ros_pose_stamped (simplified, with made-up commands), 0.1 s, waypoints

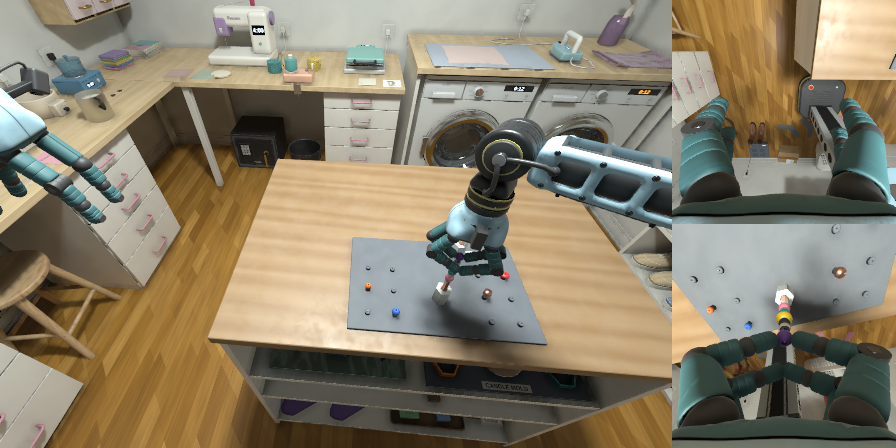R 449 -175 142, -13 4 -99, -26 -97 0, 10, tips 19 -13 109, 19 14 109, -19 6 109, -19 -7 108. L 375 381 323, 0 0 -100, 0 -100 0, 112, tips 19 66 131, 19 -66 131, -19 -66 131, -19 66 131. Base. Camera 134 8 563, 69 6 -72, 9 -100 0
right_pose: {position: {x: 0.4493, y: -0.1752, z: 0.1424}, orientation: {x: -0.989, y: 0.130, z: 0.068, w: 0.009}}
right_gripper: {position: 0.0105}
right_thumb: {thumb_x: 0.0186, thumb_y: -0.0129, thumb_z: 0.1090}
right_index: {index_x: 0.0186, index_y: 0.0138, index_z: 0.1090}
right_middle: {middle_x: -0.0186, middle_y: 0.0057, middle_z: 0.1087}
right_ring: {ring_x: -0.0186, ring_y: -0.0069, ring_z: 0.1085}
left_pose: {position: {x: 0.3751, y: 0.3807, z: 0.3226}, orientation: {x: 1.000, y: 0.000, z: -0.001, w: 0.001}}
left_gripper: {position: 0.1117}
left_thumb: {thumb_x: 0.0186, thumb_y: 0.0661, thumb_z: 0.1311}
left_index: {index_x: 0.0186, index_y: -0.0661, index_z: 0.1310}
left_middle: {middle_x: -0.0186, middle_y: -0.0661, middle_z: 0.1310}
left_ring: {ring_x: -0.0186, ring_y: 0.0661, ring_z: 0.1310}
base: {forward: 0.0000, left: 0.0000, turn_left: 0.000}

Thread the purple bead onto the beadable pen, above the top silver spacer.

right_pose: {position: {x: 0.4495, y: -0.1757, z: 0.1370}, orientation: {x: -0.989, y: 0.130, z: 0.070, w: 0.009}}
right_gripper: {position: 0.0064}
right_thumb: {thumb_x: 0.0186, thumb_y: -0.0109, thumb_z: 0.1075}
right_index: {index_x: 0.0186, index_y: 0.0116, index_z: 0.1078}
right_middle: {middle_x: -0.0186, middle_y: 0.0027, middle_z: 0.1069}
right_ring: {ring_x: -0.0186, ring_y: -0.0047, ring_z: 0.1070}
left_pose: {position: {x: 0.3751, y: 0.3804, z: 0.3227}, orientation: {x: 1.000, y: 0.000, z: -0.001, w: 0.001}}
base: {forward: -0.0001, left: 0.0004, turn_left: 0.000}
